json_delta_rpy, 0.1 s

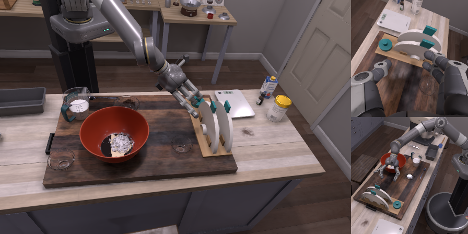R 800 49 232, 36 56 -74, 91 -38 15, 81, tips 0 -59 176, 30 45 178, 0 45 178, -30 124 158. Base. Camera 1213 -575 852, -41 56 -72, 72 68 12

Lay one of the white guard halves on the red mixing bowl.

{"arm": {"position": {"x": 17.7, "y": 9.9, "z": 6.9}, "rotation": {"roll": 5.5, "pitch": -0.9, "yaw": -2.1}, "grip": 0.46, "thumb": {"thumb_x": 0.0, "thumb_y": 2.7, "thumb_z": 0.0}, "index": {"index_x": 0.0, "index_y": -1.1, "index_z": 0.0}, "middle": {"middle_x": 0.0, "middle_y": -1.1, "middle_z": 0.0}}}
